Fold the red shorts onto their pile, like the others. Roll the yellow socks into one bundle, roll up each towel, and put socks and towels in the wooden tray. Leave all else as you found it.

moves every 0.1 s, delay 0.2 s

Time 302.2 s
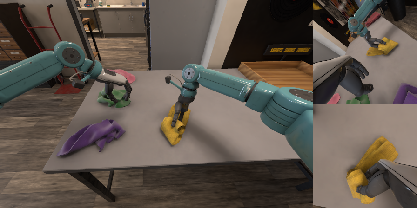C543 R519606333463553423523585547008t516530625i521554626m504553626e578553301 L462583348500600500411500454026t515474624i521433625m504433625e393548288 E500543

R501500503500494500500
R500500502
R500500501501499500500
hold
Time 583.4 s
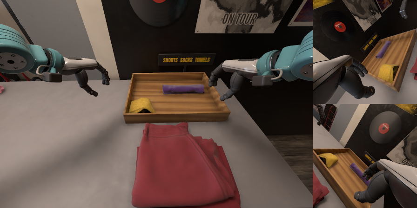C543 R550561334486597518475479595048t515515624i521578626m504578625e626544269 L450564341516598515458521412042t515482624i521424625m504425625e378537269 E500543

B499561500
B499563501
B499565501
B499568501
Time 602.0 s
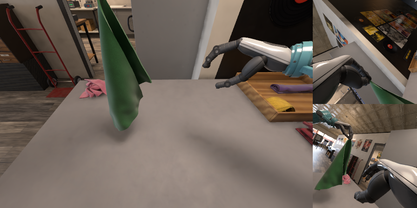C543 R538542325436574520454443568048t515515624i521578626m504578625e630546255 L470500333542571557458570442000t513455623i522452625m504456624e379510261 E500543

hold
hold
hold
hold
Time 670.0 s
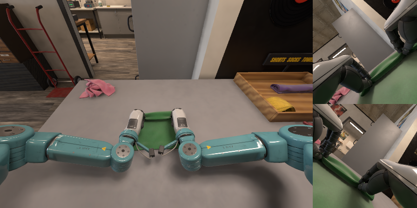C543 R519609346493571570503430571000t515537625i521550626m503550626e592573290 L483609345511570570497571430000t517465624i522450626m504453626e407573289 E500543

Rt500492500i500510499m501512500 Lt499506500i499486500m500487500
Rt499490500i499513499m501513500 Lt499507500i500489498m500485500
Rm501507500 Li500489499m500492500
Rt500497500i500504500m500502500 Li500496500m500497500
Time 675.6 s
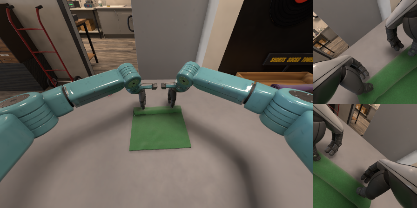C543 R518609368491599486494514599024t515527624i521566625m504566625e578555301 L483609365510599487506486401024t515472625i521433626m504434625e422557300 E500543

R500507499 L500507499
R500504499501500500500
Lt500501499
hold
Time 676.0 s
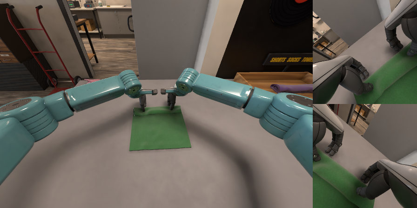C543 R518612368491599489494511599024t515527624i521566625m504566625e579556300 L483612365510599490506489401024t515472625i521433626m504434625e421559300 E500543

hold
R501502500497500500500t500503500i500497500m500497500 L500502500498499500500t500498500i500503500m500502500
R501502500495500500500t500506500i500495500m500495500 L500502500495499499500t500497501i500505500m500505500
R500502499494501500500i500495500m500494500 L500501500494500499500i500506500
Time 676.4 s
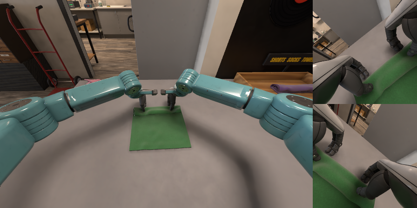C543 R518612368491599489494510599024t515527624i521566625m504566625e579556300 L483612365510599490506489401024t515473624i521433626m504434625e421559300 E500543

R500502499494500499500t500505500i500495500m500494500e492495503 L500501499493501500500t500496500i500506500m500505500
R500502500493500499500t500505500i500495500m500494500 L500502499493500500500t500495500i500506500m500505500
R500502500493500499500t500506500i500494500m500494500 L500501500494500500500t500495500i500506500m500505500
R500501499494500500500t500507499i500494499m500493499 L500501500494500500500t500495500i500507500m500505500
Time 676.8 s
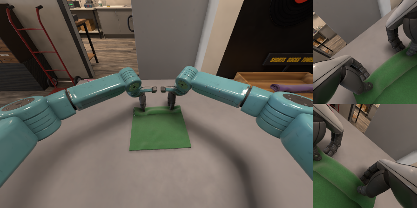C543 R518612367491598481494518598015t515531625i521561626m504561626e576555301 L483612365511598481506481402015t515469625i521439626m504439625e424559301 E500543

R500501499494500500500t500508499i500493499m500493499 L500501499494500500500t500494500i500507500m500506500
Rt500503499i500493500m500493499 Lt500493500i500508499m500506500
Rm500493499 Lt500492499i500508498m500506499
Ri500492498m500493499 Lt500495499m500507499
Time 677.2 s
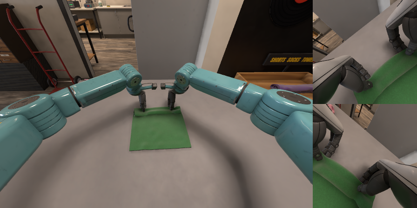C543 R518612367492596472494528596006t515534625i521556626m504555626e572555302 L483612364511595472506472404008t515467625i521446627m504444626e427558301 E500543

Rt501511497i499493497m500497498 Lt500495498i500503499m500508499
Rt502524492i498487494m501494496 Lt501480494i498510496m501506497
Rt504536485i498482491m501490494 Lt503468488i497517492m501508494
Rt505538483i498480489m501489494 Lt505459481i497522488m501511492
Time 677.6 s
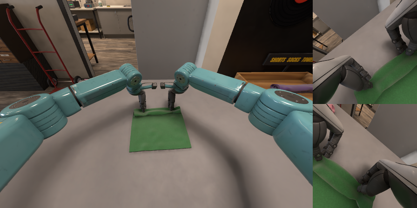C543 R518613367492595471494529596002t515533625i521549625m504549626e572554302 L483612364511595472506471405004t515468626i522450626m503449627e427558301 E500543

Lt505460482
Ri498478489 Li496523488
Rt504535483 Lm504511494
hold
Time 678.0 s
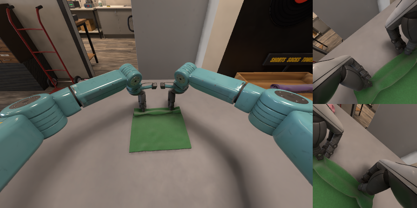C543 R518613367492595471495529596000t516537625i521550626m505549626e572554302 L483612364511595472506471405000t515464625i522449626m501449625e427558302 E500543

R500498500501500500500 L500498501501500500500
R500495500503500500500 L500495500503500500500
R499490500506500500500 L500490500506500500500
R499486500509500500500 L499487500510500500500
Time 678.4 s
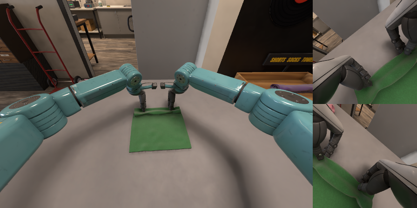C543 R518612367492596472495527596000t516536625i522550626m506550626e573554302 L483612364511596473506472404000t516464626i522449626m507448626e426558301 E500543

R500485500512500501500 L499486500512500501500
R500487499513500501500 L500487500514500501500
R500489499514500501500 L501488500514500501500e486496497
R500490499514500501500 L500490499514500501500
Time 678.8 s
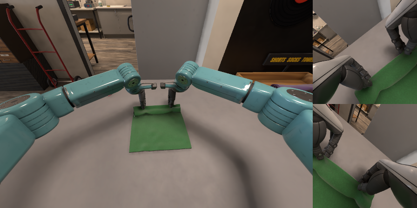C543 R518607367492598484494515599000t516537625i522550626m506550626e578553301 L482607364511598485506484401000t516464625i522448626m507448626e422557301 E500543

R500493498514500501500 L500493499514500501500
R500496498515500501500e513502495 L500496498515501501500
R500499498515500501500 L500499498515500501500
R500500498514500501500 L500501498514500501500
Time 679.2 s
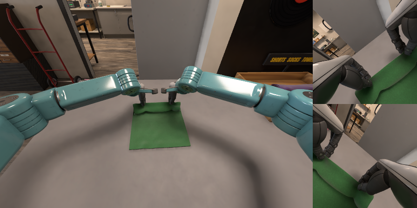C543 R518602367490599508495491599000t516537625i522550626m506550626e587553298 L482603365509599509506509401000t516463625i522448626m507448626e415557299 E500543

R500502497514500501500 L500502498514500501500
R501502497515500501500 L500501498515500500500
R500502496515500500500 L500502496515500501500
R500502495515500500500 L500501496515500501500
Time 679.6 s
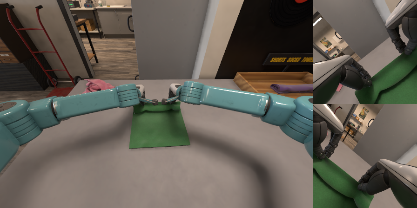C543 R518602367489596527495472596000t516537625i522550626m506550626e590556296 L483602365508596528505528404000t516463625i522448626m507448626e413560297 E500543

R500501491514500501500 L500501492514500501500e497509496
R501501487512500501500 L501502486512500501500e496508496
R501501484510500501500 L501501483510500500500e497509495
R501501483509500500500 L501501483509500500500e498510495
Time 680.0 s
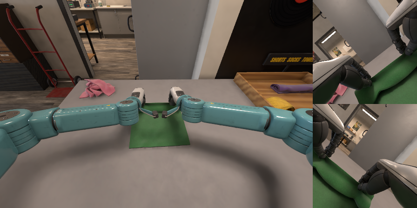C543 R518602364488586549495450586000t516537625i522550626m506550626e594564292 L483602362507586550505550414000t516463625i522448626m507448626e410565294 E500543

R501503483508500500500 L501503484508500501500e499510495
R501506484507500500500 L501506485507500501500e500510496
R501508486505500500500 L501508485505500500500
R501509487504500500500 L501509486504500500500
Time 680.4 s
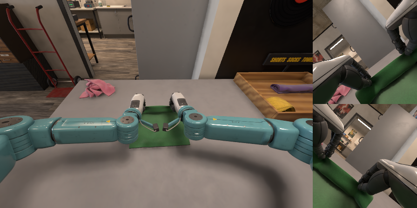C543 R518603359487580559495440580000t516537625i522550626m506550626e596568290 L483603357507580560504560420000t516463625i522448626m507448626e410569293 E500543

R501510487504500500500e502507495 L501510487503500501500
R501511487 L501510488503500501500
R501509491502500500500 L500510490
R500509494 L500508494
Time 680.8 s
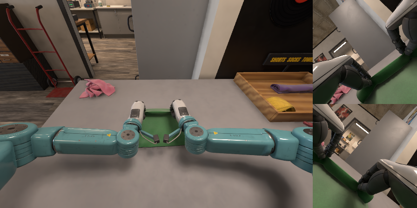C543 R519607352487575565495434575000t516537625i522550626m506550626e597573287 L484607350506575566504566425000t516463625i522447626m507448626e410574290 E500543

R500506497 L500505497
L500502499
hold
L500501500
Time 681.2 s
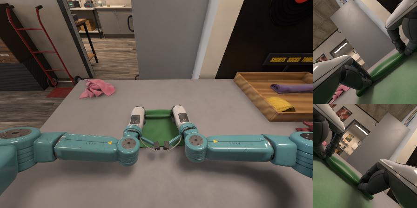C543 R519609350487574566495433574000t516537625i522550626m506550626e597575286 L484609348506574567504566425000t516463625i522447626m507448626e410576290 E500543

R500500500
R500499499t503529487i497483491m499492494
R500497499t501513494i499497497m499502497 L500500500
R501497500t499497499i499511500m498512500
Rt499491500i499516501m499513500 L500500500501500500500
R500499500t499489501i499512500m499512501
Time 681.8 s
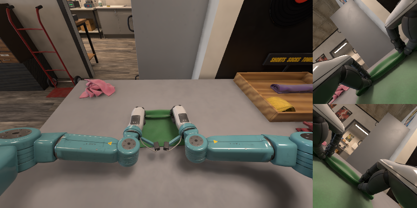C543 R519609349487574566495433574000t516538624i522553626m505553625e597574286 L484610347506575566504566425000t516463625i522447626m507448626e410576289 E500543

Rt500493501i499506500m500505500
Rt500498500i500500499m500501500
hold
Ri500499500
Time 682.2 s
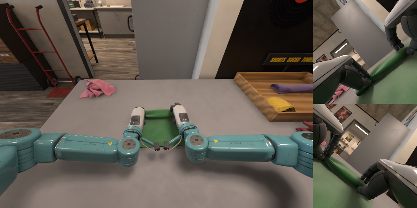C543 R519608349487574566495433574021t515529624i521565625m504565625e597574286 L484610347506574567504567426000t516463625i522447626m507448626e410576289 E500543

hold
R500500496
R500498491
R500496488499500500500
R500495489498500500500
R499493491495500501500
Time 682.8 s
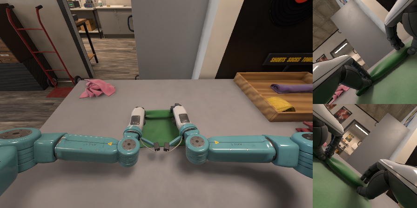C543 R519608347487574566495433574021t515529624i521565626m504565625e598575285 L484610347506574567504567426000t516463625i522447626m507448626e410576289 E500543

R499491493493500501500e503489504
R500493495494500500500
hold
hold
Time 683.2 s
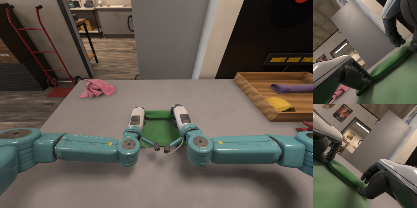C543 R519605343486579560496439579021t515529624i521565626m504565625e599572286 L484610347506574567504567426000t516463625i522447626m507448626e410576289 E500543

hold
hold
hold
R500497502497500500500t500499500i500501500m500501500
R499493503493500499500t500497500i500503500m500503500
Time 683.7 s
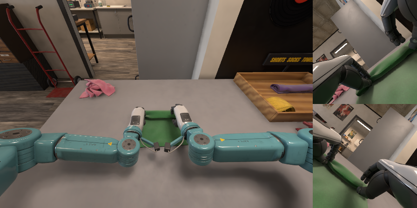C543 R519605342486580559496440580021t515529624i521565626m504565625e599572286 L484610347506574567504567426000t516463625i522447626m507448626e410576289 E500543

R498489504490500499500
R498488506487500499500
R498488508485500499500
R498490509485500499500
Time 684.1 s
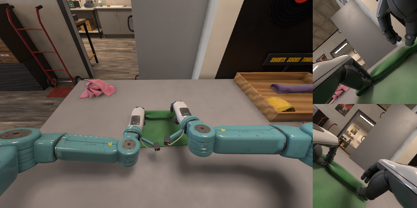C543 R518601344488587547495452588026t515526624i521567626m504567625e598567289 L484610347506574567504567426000t516463625i522447626m507448626e410576289 E500543

R499494509485500499500
R500497510485500500500e495484508
R500499512485500500500e494484508
R500499514485500499500
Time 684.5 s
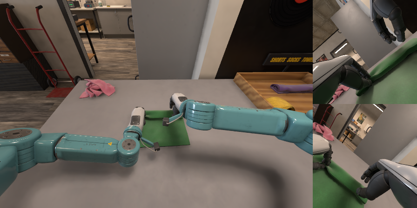C543 R518599347489596526495473596027t515526624i521568626m504568625e596560292 L484610347506574567504567426000t516463625i522447626m507448626e410576289 E500543

R500501515485500499500
R500502517486500499500
R501504518486500499500
R501505519486500499500
